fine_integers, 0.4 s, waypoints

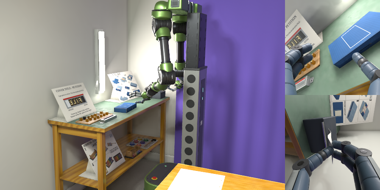R 312 -628 118, 94 -7 -34, 34 -3 94, 0, tips 0 -6 144, 12 7 146, -12 5 146. L 382 40 115, 95 2 -31, -20 -71 -68, 80, tips 0 49 145, 12 -48 147, -12 -48 147. Base. Camera -692 2249 618, 40 -90 -19, -91 -41 1
31219,-62757,11829,15072,13937,9733,0,0,-586,14388,1151,668,14570,-1152,527,14623,38223,3996,11546,-20609,8270,-14840,7960,0,4897,14526,1152,-4773,14675,-1151,-4772,14675,0,0,0

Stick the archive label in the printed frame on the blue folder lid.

30278,-62689,13498,15040,13945,9766,30,0,369,13945,1152,-252,14171,-1152,-573,14103,38212,3992,11547,-20621,8271,-14838,7997,0,4875,14523,1151,-4798,14675,-1152,-4798,14675,0,-4,2
